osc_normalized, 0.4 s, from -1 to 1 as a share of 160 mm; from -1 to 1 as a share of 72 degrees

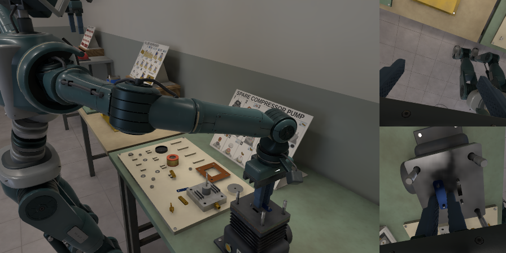R 374 -637 168, 0 7 -100, -99 10 1, 14. L 283 396 512, 0 0 -100, 0 -100 0, 110. Base. Camera -95 -960 605, 55 73 -40, 80 -60 0

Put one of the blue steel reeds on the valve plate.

[0.000, 0.000, 0.069, 0.000, 0.000, 0.000, 0.48, 0.000, 0.000, 0.000, 0.000, 0.000, 0.000, -1.00, 0.000, 0.000, 0.000]
